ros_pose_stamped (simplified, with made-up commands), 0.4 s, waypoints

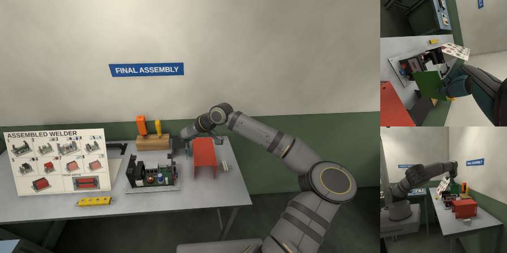R 499 133 245, 45 2 -89, -9 100 -2, 0, tips 13 36 105, 17 46 105, 3 44 105. Base. Camera 25 153 714, 77 -5 -64, -7 -100 0
pose: {position: {x: 0.4994, y: 0.1328, z: 0.2455}, orientation: {x: -0.046, y: 0.972, z: 0.002, w: 0.230}}
gripper: {position: 0.0000}
thumb: {thumb_x: 0.0131, thumb_y: 0.0357, thumb_z: 0.1051}
index: {index_x: 0.0170, index_y: 0.0459, index_z: 0.1051}
middle: {middle_x: 0.0031, middle_y: 0.0443, middle_z: 0.1051}
base: {forward: 0.0000, left: 0.0000, turn_left: 0.000}

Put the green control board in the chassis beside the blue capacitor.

pose: {position: {x: 0.4857, y: 0.2346, z: 0.2151}, orientation: {x: -0.050, y: 0.971, z: 0.005, w: 0.232}}
thumb: {thumb_x: 0.0133, thumb_y: 0.0500, thumb_z: 0.0999}
index: {index_x: 0.0167, index_y: 0.0368, index_z: 0.1013}
middle: {middle_x: 0.0037, middle_y: 0.0380, middle_z: 0.1017}
base: {forward: 0.0000, left: 0.0001, turn_left: 0.000}
